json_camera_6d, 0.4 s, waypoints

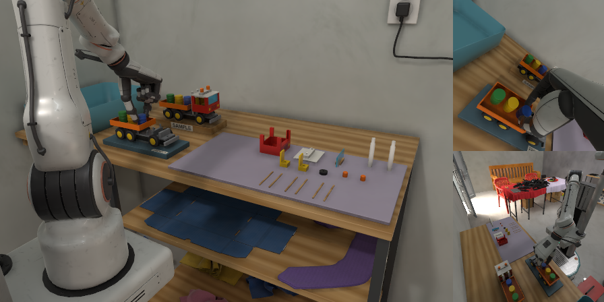R -278 -121 1184, 3 91 41, 51 -37 78, 15, tips 22 41 177, 22 90 178, 9 64 89, -15 61 79, -31 59 73. Base. Camera 465, -3 -92 -40
{"arm": {"position": [-0.278, -0.121, 1.184], "rotation": [-0.858, -0.186, 0.478, 0.512, -0.370, 0.775], "gripper": 0.015, "thumb": [0.022, 0.041, 0.177], "index": [0.022, 0.090, 0.178], "middle": [0.009, 0.064, 0.089], "ring": [-0.015, 0.061, 0.079], "little": [-0.031, 0.059, 0.073]}, "base": [0.000, 0.000, 0.000]}

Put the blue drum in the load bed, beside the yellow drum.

{"arm": {"position": [-0.278, -0.129, 1.178], "rotation": [-0.860, -0.193, 0.473, 0.511, -0.361, 0.780], "gripper": 0.021, "thumb": [0.022, 0.037, 0.177], "index": [0.022, 0.095, 0.178], "middle": [0.009, 0.064, 0.091], "ring": [-0.015, 0.060, 0.080], "little": [-0.030, 0.059, 0.073]}, "base": [0.000, 0.000, 0.000]}
